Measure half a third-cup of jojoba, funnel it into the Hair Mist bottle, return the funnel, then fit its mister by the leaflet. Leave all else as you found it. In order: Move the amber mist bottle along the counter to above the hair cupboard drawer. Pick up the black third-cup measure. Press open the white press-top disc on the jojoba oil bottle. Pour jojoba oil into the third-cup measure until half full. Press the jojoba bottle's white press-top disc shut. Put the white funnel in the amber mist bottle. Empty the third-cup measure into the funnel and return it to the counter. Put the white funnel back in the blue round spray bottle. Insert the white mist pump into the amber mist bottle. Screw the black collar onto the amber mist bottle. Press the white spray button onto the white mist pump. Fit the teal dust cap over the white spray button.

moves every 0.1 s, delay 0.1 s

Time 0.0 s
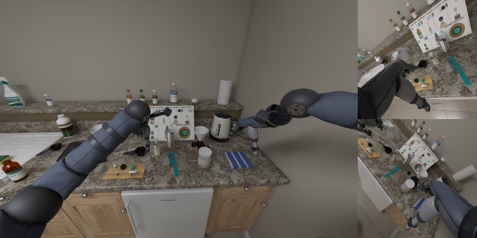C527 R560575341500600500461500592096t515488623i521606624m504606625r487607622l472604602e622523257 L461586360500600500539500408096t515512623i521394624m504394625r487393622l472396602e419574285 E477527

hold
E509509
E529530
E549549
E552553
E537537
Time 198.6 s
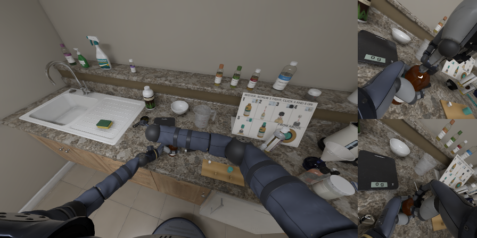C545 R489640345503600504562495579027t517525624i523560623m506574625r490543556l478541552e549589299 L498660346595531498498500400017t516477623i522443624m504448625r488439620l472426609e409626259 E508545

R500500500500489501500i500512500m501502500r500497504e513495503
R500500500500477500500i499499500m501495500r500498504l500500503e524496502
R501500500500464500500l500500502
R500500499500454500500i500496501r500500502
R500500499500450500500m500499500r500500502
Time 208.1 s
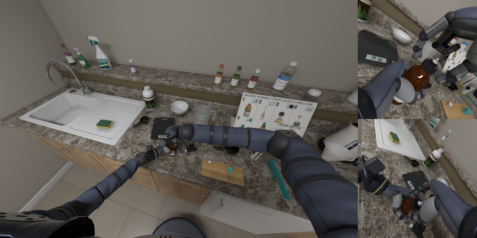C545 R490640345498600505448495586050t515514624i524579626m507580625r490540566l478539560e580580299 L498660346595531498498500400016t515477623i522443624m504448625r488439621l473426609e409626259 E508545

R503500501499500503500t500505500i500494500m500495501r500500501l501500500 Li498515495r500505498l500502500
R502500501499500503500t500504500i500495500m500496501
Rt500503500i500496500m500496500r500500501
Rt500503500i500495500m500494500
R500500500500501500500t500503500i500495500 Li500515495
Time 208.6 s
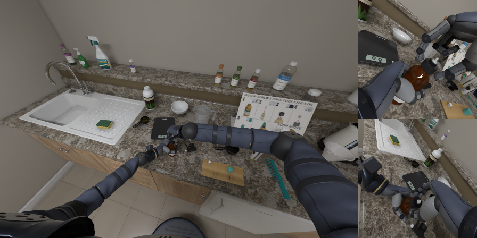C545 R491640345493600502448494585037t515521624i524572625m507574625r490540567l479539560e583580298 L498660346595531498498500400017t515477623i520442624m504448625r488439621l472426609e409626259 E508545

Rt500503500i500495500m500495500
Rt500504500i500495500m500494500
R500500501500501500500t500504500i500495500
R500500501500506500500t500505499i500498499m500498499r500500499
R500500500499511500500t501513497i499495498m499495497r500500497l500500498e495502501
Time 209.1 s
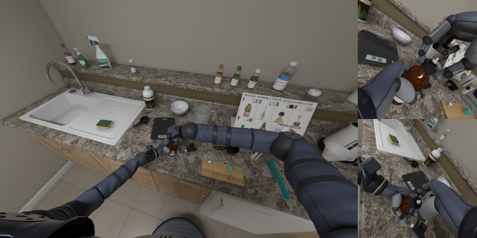C545 R491640345493600503449494586028t515523625i524566626m507567626r490540566l479539560e583581298 L498660346595531498498500400017t515477623i521442624m504448625r488439621l472426609e409626259 E508545

R500500500499514501500t502521494i499492497m499491496
R499500501499516501500t503521494i498491497r500500497l500500497
R500500501499516500500t505521494i498489497m500489496r500500497
R500500501499514500500t507521494r500500497l501500498
R500500500499509500500i498491498r500500497l501501498
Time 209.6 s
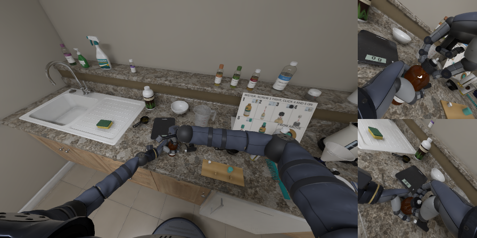C545 R491640345492600503473495596026t511526624i524565625m506567625r490540562l479540556e579584298 L498660346595531497497500400017t515477623i521442624m504448625r488440621l472426609e409626259 E508545

Rt509522494r500500497l500501498
R501500501
Rt510522494m499488496r500501497l500500498
hold
Rt510522494l500501498
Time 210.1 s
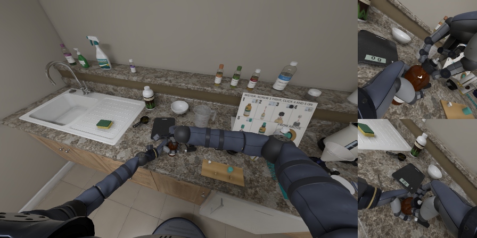C545 R490640345492600502480496598025t511525624i524564625m507567625r491540559l479541554e577585298 L498660346595531497497500400017t515477623i521442624m504448625r488440621l472426609e409626259 E508545

Rr499501499
hold
hold
Rr500502499l500500499
hold
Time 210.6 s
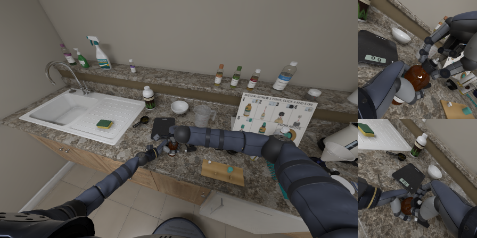C545 R491640345492600502480496598025t514525624i524564625m507567625r490542557l478541552e577585298 L498660346595531497497500400017t515477623i521442624m504448625r488440621l472426609e409626259 E508545

hold
Rt509526492i498490497m499487495
R500500500500502500500t509530489i498487496m499485494
R500500500500507500500t509531488m499484493
R500500501499511500500
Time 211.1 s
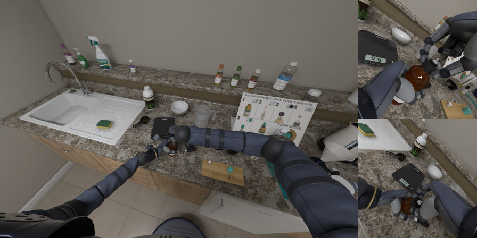C545 R491640345492600503481496598024t514526624i524563625m507567625r490543556l478541551e577585298 L498660346595531497497499400017t515477623i521442624m504448625r488440621l472426609e409626259 E508545

R500500501499513500500i497487495e490502502
R500500500499513500500
R500500500499509500500
Rt512531488i497488496m498483493
hold
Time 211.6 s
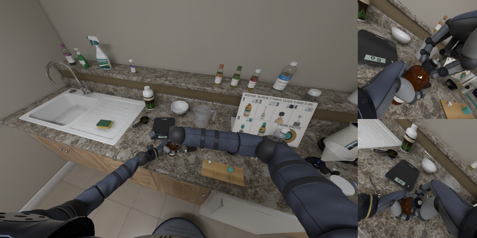C545 R491640345492600502500498600024t512526624i524562625m507568625r490543556l478541551e573586298 L498660346595531496496499400017t515477623i521442624m504448625r488440621l472426609e409626260 E508545

hold
hold
hold
Rt513531488
R501500501
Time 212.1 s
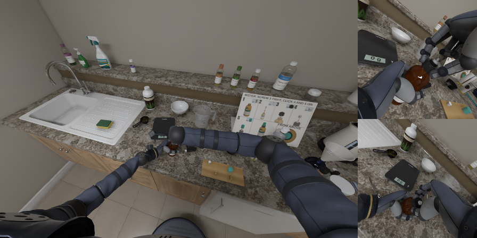C545 R490640345493600502500498600024t513526624i524563625m506568625r490543556l478541551e573586298 L498660346595531496496500400017t515477623i521442624m504448625r488440621l472426609e409626260 E508545

hold
hold
hold
hold
hold
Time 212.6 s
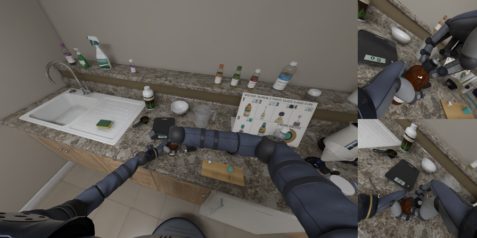C545 R490640345492600502500498600024t514526624i524563625m506567625r490543556l478541551e573586298 L498660346595531496496499400017t515477623i521442624m504448625r488440621l472426609e409626260 E508545

hold
hold
hold
Rt513531488
hold
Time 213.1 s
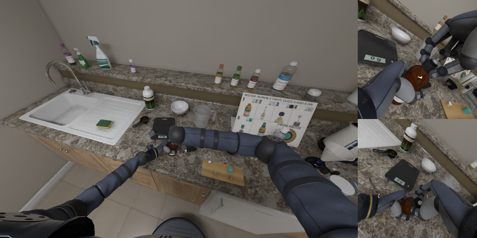C545 R490640345492600502500498600024t514526624i524563625m506567625r490543556l478541551e573586298 L498660346595531496496499400017t515477623i521442624m504448625r488440621l472426609e409626260 E508545

hold
hold
hold
hold
Rt492521491i499489496m500484494 Lt502475494i499517493m500502499r500502499l499502500
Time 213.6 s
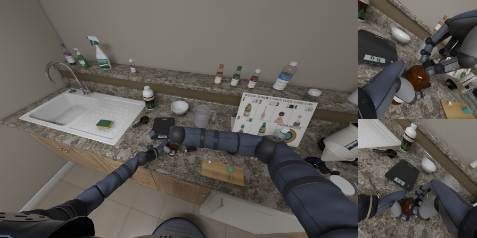C545 R490640345492600502500498600018t522530623i523561624m506566625r490543556l478541551e573586298 L498660346595531496496499400017t515477623i521442624m504448625r488440620l472426609e409626260 E508545

Rt491508497
Ri499490497m500488495
Rt492509497i499489497m500487495 Lt504474494i499514495
Rt492510496i499488496
Rt492511495m499486494
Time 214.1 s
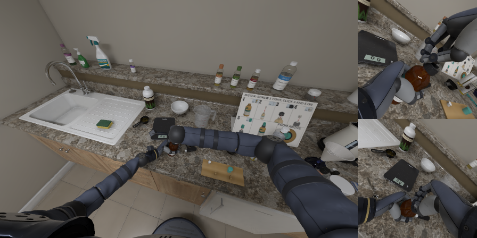C545 R491640346493600503501497600000t527549617i522556623m506559624r490543556l478541551e573586299 L498660346595532498497501400016t514477623i520444623m504449624r488441620l472426609e409626259 E508545

Rt492512494i498487495m499485493
hold
Rt493512495m499487494
Rm498487494
Rt493513494i496485494
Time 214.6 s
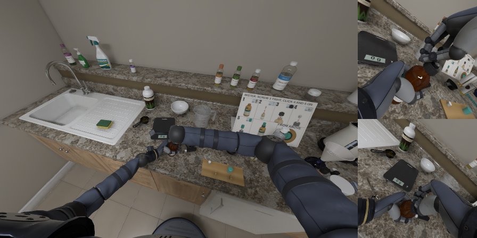C545 R491640346493600503502497600000t526550618i524556625m507556624r490543556l478541551e573586299 L498660345595532498498501400016t513477623i520444623m504449624r488441620l472426609e409626258 E508545

Rm499486493
hold
Rt494513494i498484494
Lt506474494r500501500
Ri497483493
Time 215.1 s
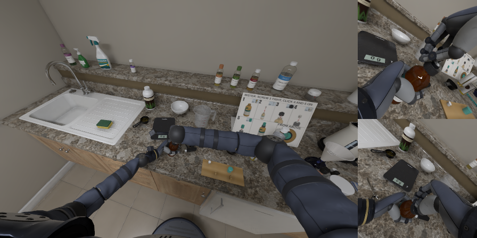C545 R491640346493600503501497600000t525550619i523557625m505555624r490543556l478541551e573586299 L498660345595532498497502400016t513477623i520444623m504449624r488441620l472426609e409626258 E508545

Rt494514493m500486493
hold
Ri498482493
R499502496
hold
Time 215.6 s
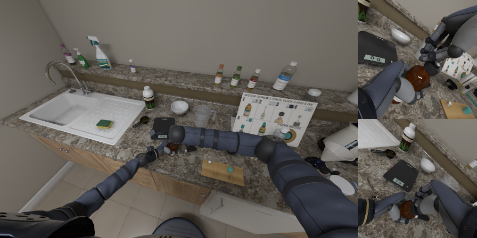C545 R491640346493600503501497600000t524551619i522557626m502554624r490543556l478541551e573586299 L499660345595532498497502400016t514477623i520444623m504449624r488441620l472426609e409627258 E508545

hold
Rt495509495i499486494m503491495r500499501l500500501 Lt504479496i500511497m500500501
Rt493490502i501502498m504505499r500498504 Lt504482497i500508498
Rt491470505i501517500m502519501r500498508l501498504 Lt504485498i500508498r501500500
Rt491464506i501519500m501523501r500499505l501498507 Lt503486498i500507498m500501499r500499500l500502500
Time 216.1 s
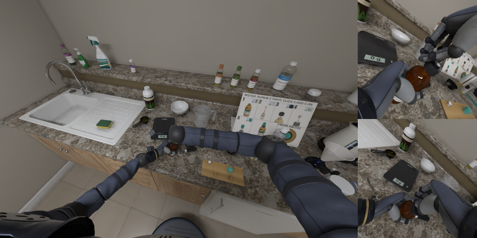C545 R491640346493600503501497600000t524550619i523558626m504555624r490542557l478541551e573586299 L498660345595532498497502400018t514478623i520443624m504448625r488441620l472426609e409627258 E508545

Rt491461505i501517500m501519501 Lt502487499
Rt493473499r500500502 Lt501489499i500507498m500501498r500499501
R499500500500500500500t498493500m501503500l500500502 Lt500489499r500499501
Rt501503500r500500502
Rt502507501r500500502 Lt499489499r500501500
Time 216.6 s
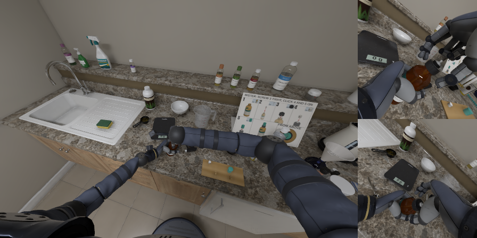C545 R491640345493600502501498600058t513506624i524579625m506579625r490541564l478539559e573586298 L498660346595531498498500400019t517479624i521441625m504449624r488439621l472427609e409626259 E508545

Rt501505500 L500500501500500498500m500499501
R499498500t501503500r500499501 L499500501499500498500t499490499i499507499
R500496499 L499501500499500498500l501500500
R500489500 L499501500500500498500m500501499
R501481500 L499501500500500498500
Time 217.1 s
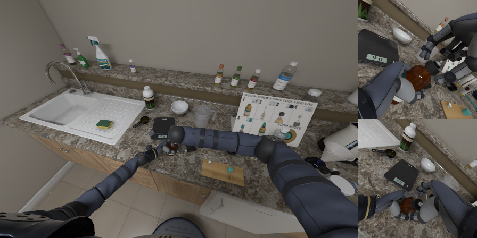C545 R491639345493600502501498600050t515514624i524579625m506579625r490540566l478539559e573586299 L497660346596529498498499400021t516479624i521439626m504448624r488440621l472427609e410627258 E508545

R501478500 L499501501499500498500
R500479500e501487505 L500501501499500498500
R499486501
R500494501 L500502500500500499500
Li500509497l499500500
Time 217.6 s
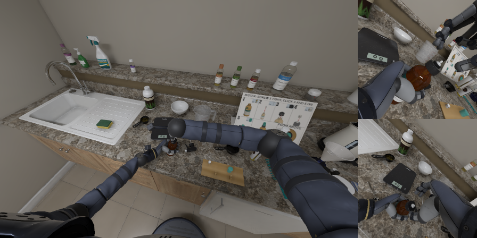C545 R491629345493600503501497600050t515514624i524579625m506579625r490540566l478539559e574581301 L497660347597526497498498400020t516479624i521439626m504449623r488440621l473426609e411628257 E508545

hold
hold
hold
hold
R500502501
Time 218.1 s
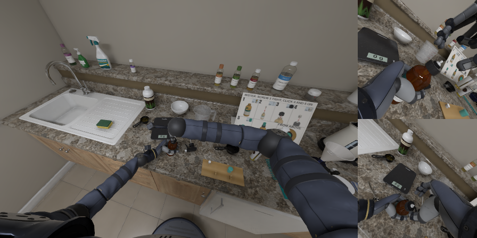C545 R491628345493600503501498600050t515514624i524579625m506579625r490540566l478539559e574581301 L497660347597526497498498400019t516479624i521441625m504449623r488440621l472426609e412628257 E508545

hold
hold
hold
Lt498490498m500499500l501501500
Rt500497501i499504501m500495498
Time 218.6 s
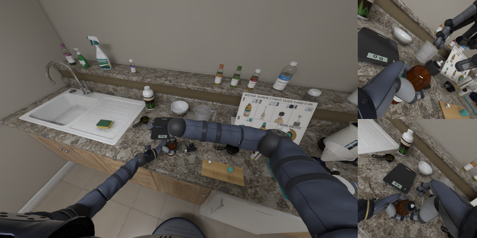C545 R491629345493600502501498600050t515514624i524579625m506579625r490540566l478539559e574581301 L497660346597526497498498400019t516479624i521441625m504449623r488440621l472426609e412628257 E508545

Rt500489501i496513501m499482489
Rt500481500i494521500m499470471
Rt500479498i494520498m500472459
Rt500484497i495512497m501486466
Rt500492498m501495481
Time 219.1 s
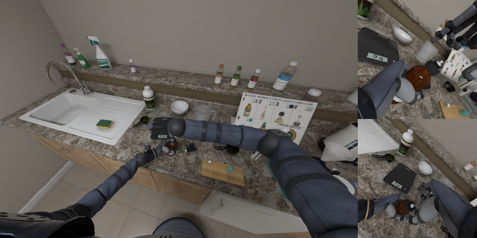C545 R491629345493600502501498600061t515499625i519598626m505552603r490540566l478539559e574581301 L497660347597526497498498400019t515479623i521441625m504448623r488440621l473426609e412628257 E508545

Rm500499492
hold
hold
R508492498t500511501i499494501
R518486495500500499500t500517501i499488501
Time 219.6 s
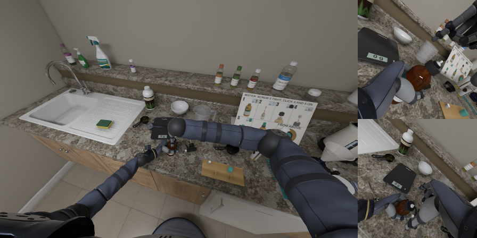C545 R491629345493600503501498600071t515488623i515605624m506544575r490540566l478539559e574581301 L497660347597526497498498400019t515479623i521441625m504448623r488440621l473426609e412628257 E508545

R531495491t500515501i500488501
R541510488499500499500t500513500i500492499 L501501500
R544522487499500498500t500514500i500491499e538505482 Lt500491499m500501500
R542528487t500513500i500490500e536505480
R540532487499500499500t500511500i500488500
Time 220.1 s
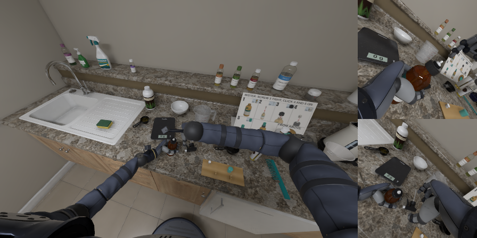C545 R508630340495600502501498600040t515511624i515588625m506544574r490540566l478539559e589581295 L497660346597526497498498400019t515479623i521441625m504448623r488440621l473426609e411628257 E508545

R539533488499500498500t500508500i500488500
R539533488499500498500t500499500i500498500
R539533488499501498500t501504499i501494499m500500498r500500499l501500499e526506475
R538531489t500499500i500498500m501500500r500501500l501500500e524503476
R535528489500500499500t500504499i500494499m500500499e522503476
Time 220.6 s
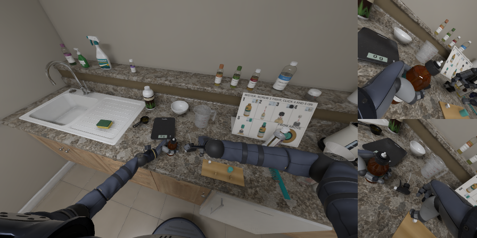C545 R530649333498600501502499600024t515521624i515575625m506544574r490540566l479539559e607586281 L497660346597526497498498400019t515479623i521441625m504448624r488440621l473426609e412628257 E508545

R528522491t500501500i500498500m500500501r500500501l500500501e517501481
R520514494499500499500t500503500i500497500r500499500e511500487 Ll499500500
R511507497t501507499i501493499m500500498r500500497l500500498
R505503499t500501500i500499500m500500501r499500500l500500499
Rt500505499i500494499m500500499r500500499l500500499
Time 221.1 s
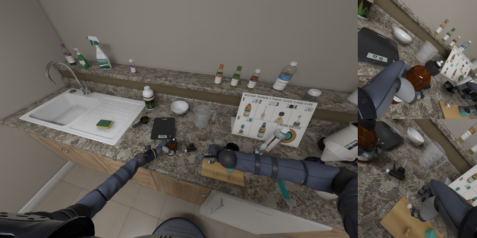C545 R544659329500600500502500600015t516526624i516568625m506543573r490540565l479539559e615586272 L497660346597526497498498400019t515479623i521441625m504448624r488440621l472426609e412628257 E508545

Rt499496501i499504501m500500502r500500502l500500501
Rr500500501
hold
Ri500501500
hold
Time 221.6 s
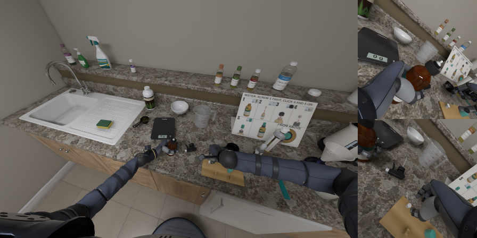C545 R544659329500600500502500600018t515524624i515570625m506543575r490540566l479539559e615586272 L497660346597526497498498400019t515479623i521441625m504448624r488440621l472426609e412628257 E508545

hold
hold
hold
hold
hold
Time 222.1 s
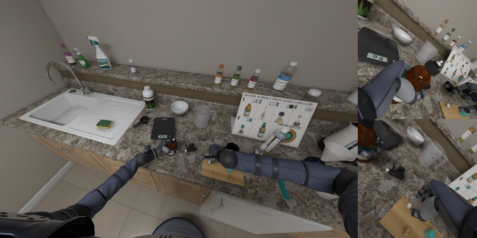C545 R544659329500600500502500600018t515523624i515570625m506543575r490540566l479539559e615586272 L497660346597526497498498400019t515479623i521441625m504448624r488440621l472426609e412628257 E508545

hold
R500509500
R501518499
R501520499500501500500
R501517500
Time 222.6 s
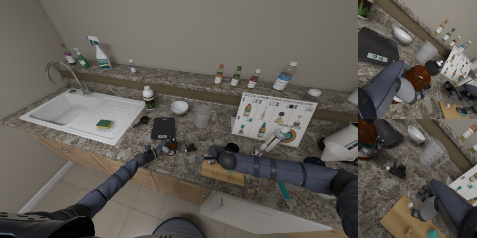C545 R544663328500600500502500600018t515523624i515570625m506543575r490540566l479539559e614588271 L497660346597526497498498400019t515479623i521441625m504448624r488440621l472426609e412628257 E508545

R501514500
R501511500 Li499508498l501501500
R500506500
hold
R500500500
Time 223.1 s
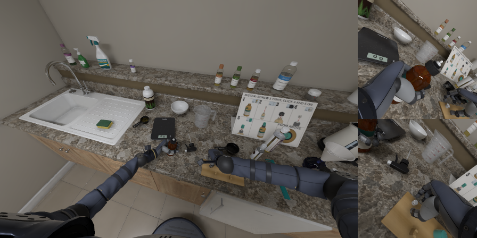C545 R545670328500600500503500600018t515523624i515570625m506543575r490540566l479539559e613592270 L497660346597526497498498400019t515479623i521441625m504448624r488440621l473426609e412628257 E508545

Rt500504500i500496500
Rt500505500
Rt500505500i500495500
Rt500504500i500495500
Rt500504500i500495500
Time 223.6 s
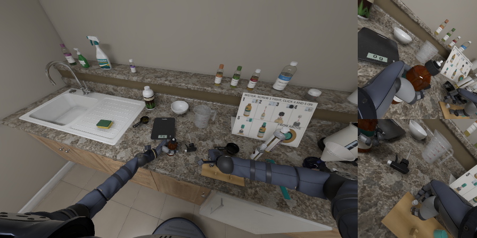C545 R545670328500600500503500600012t515528624i515566625m506543575r490540566l479539559e613592270 L497660346597526497498498400019t515479623i521441625m504448624r488440621l473426609e412628257 E508545

Rt500504500i500495500
Rt500504500i500495500
Rt500504500i501495500
Rt500501500i500498500
Rt501505498i501495498m500500499r500500499l500500499
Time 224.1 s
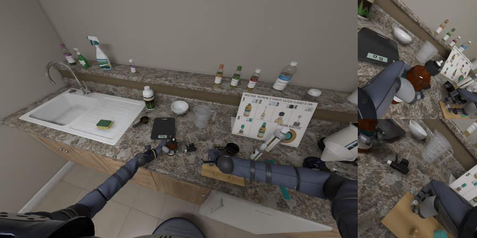C545 R545670328500600500503500600004t515533625i516560626m506543575r490540566l479539559e613592270 L497660346597526497498498400019t515479623i521441625m504448624r488440621l473426609e412628257 E508545

Rt501509497i501490496m500500497r500500497l500500497
Rt501511496i502489496l501500497
R500499500m500500497r500500497
R500493500t501511497m500500497r500500497l501501498e501494503
R499485501m500500497l500500498
